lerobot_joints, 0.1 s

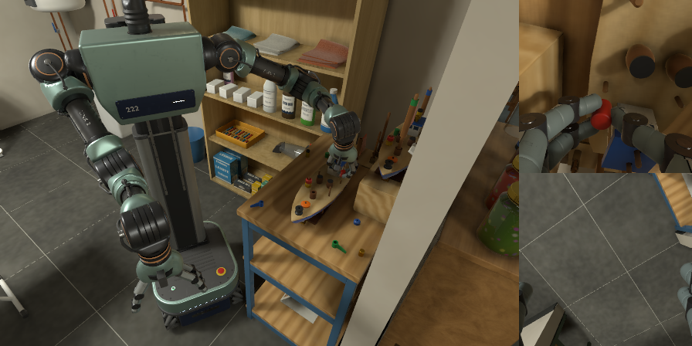R joints 46 -18 63 -13 -110 -82, 615 -88 149, 0 0 -100, 0 100 0, 126, tips 0 -75 146, 12 74 147, -12 74 147. L joints -3 64 103 49 -106 49, 368 554 129, -18 28 -94, -78 -63 -4, 6, tips 0 11 145, 12 -11 146, -12 -12 146. Torso joints 726. Base. Camera 1030 -42 785, -73 30 -62, 39 92 0
{"right_j1.pos": 45.8, "right_j2.pos": -17.6, "right_j3.pos": 63.2, "right_j4.pos": -13.0, "right_j5.pos": -109.9, "right_j6.pos": -81.7, "right_grip.pos": 100, "right_thumb_x.pos": 0.0, "right_thumb_y.pos": -74.9, "right_thumb_z.pos": 145.6, "right_index_x.pos": 11.5, "right_index_y.pos": 73.7, "right_index_z.pos": 146.7, "right_middle_x.pos": -11.5, "right_middle_y.pos": 73.7, "right_middle_z.pos": 146.7, "left_j1.pos": -3.2, "left_j2.pos": 63.6, "left_j3.pos": 102.9, "left_j4.pos": 49.3, "left_j5.pos": -105.6, "left_j6.pos": 48.7, "left_grip.pos": 4, "left_thumb_x.pos": 0.0, "left_thumb_y.pos": 11.1, "left_thumb_z.pos": 144.7, "left_index_x.pos": 11.5, "left_index_y.pos": -11.5, "left_index_z.pos": 146.2, "left_middle_x.pos": -11.5, "left_middle_y.pos": -11.8, "left_middle_z.pos": 145.6, "t1.pos": 726.5, "forward.pos": 0.0, "left.pos": 0.0, "turn_left.pos": 0.0}

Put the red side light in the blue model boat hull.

{"right_j1.pos": 45.8, "right_j2.pos": -17.6, "right_j3.pos": 63.2, "right_j4.pos": -13.0, "right_j5.pos": -109.9, "right_j6.pos": -81.6, "right_grip.pos": 100, "right_thumb_x.pos": 0.0, "right_thumb_y.pos": -74.9, "right_thumb_z.pos": 145.6, "right_index_x.pos": 11.5, "right_index_y.pos": 73.6, "right_index_z.pos": 146.8, "right_middle_x.pos": -11.5, "right_middle_y.pos": 73.6, "right_middle_z.pos": 146.8, "left_j1.pos": -4.3, "left_j2.pos": 64.0, "left_j3.pos": 103.0, "left_j4.pos": 50.2, "left_j5.pos": -103.5, "left_j6.pos": 49.4, "left_grip.pos": 0, "left_thumb_x.pos": 0.0, "left_thumb_y.pos": -2.6, "left_thumb_z.pos": 138.2, "left_index_x.pos": 11.5, "left_index_y.pos": 1.1, "left_index_z.pos": 141.0, "left_middle_x.pos": -11.5, "left_middle_y.pos": -1.7, "left_middle_z.pos": 141.5, "t1.pos": 726.5, "forward.pos": 0.1, "left.pos": 0.0, "turn_left.pos": 0.0}
